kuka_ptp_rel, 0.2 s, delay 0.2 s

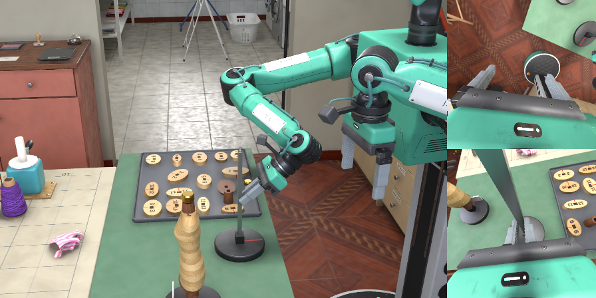R joints 79 10 -100 112 31 -102 111, 546 40 980, 73 -12 -67, -16 -99 0, 13. L joints 149 75 -126 117 112 -103 40, 431 417 1227, 0 0 -100, 0 -100 0, 110. Torso joints 690. Base. Camera 906 1199 1714, -23 -87 -44, -97 26 -1

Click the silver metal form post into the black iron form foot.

R: PTP_REL {A1 -0.46, A2 0.01, A3 -0.35, A4 -0.44, A5 -0.52, A6 0.44, A7 0.02}
R: GRIP(0.5)
L: PTP_REL {A1 -0.11, A2 -0.12, A3 -0.04, A4 -0.16, A5 -0.01, A6 0.09, A7 -0.10}
